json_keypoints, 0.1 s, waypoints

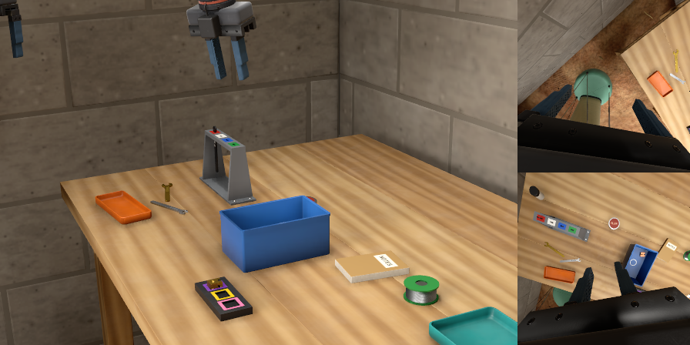R 457 -597 289, 18 -7 -98, -11 -99 5, 39. L 442 -50 305, -1 0 -100, 0 -100 0, 110. Camera -733 -1264 554, 84 44 -32, 45 -89 -3
{"right": {"points": [435.6, -588.6, 406.4, 460.3, -568.3, 287.1, 453.7, -626.4, 290.3]}, "left": {"points": [443.0, -50.5, 424.9, 442.3, -115.2, 304.7, 442.2, 14.8, 305.0]}}

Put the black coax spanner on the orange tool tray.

{"right": {"points": [448.8, -565.2, 380.3, 492.1, -552.1, 265.4, 480.4, -609.4, 269.4]}, "left": {"points": [442.0, -51.1, 425.0, 441.6, -116.0, 304.9, 441.5, 14.0, 305.1]}}
